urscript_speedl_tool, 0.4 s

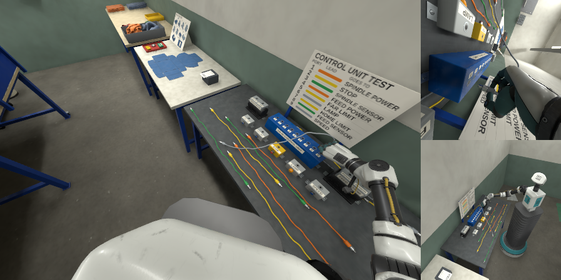R 583 586 377, 46 40 79, -87 1 49, 3, tips 18 34 106, 18 58 108, 7 45 62, -11 43 55, -22 42 51. Base. Head 15 54. Camera 731, 0 81 58, 100 0 0

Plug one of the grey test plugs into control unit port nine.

speedl(in_tool([0.029, 0.000, 0.027, 0.00, -0.05, 0.02]), a=5)
rq_move(255)
set_thumb([-0.004, -0.026, 0.020])
set_index([-0.006, 0.024, 0.023])
set_middle([0.000, 0.000, -0.003])
set_ring([0.000, 0.000, 0.000])
set_little([-0.001, 0.002, -0.002])
set_base([0.000, 0.000, 0.000])
set_head([0.00, 0.00])
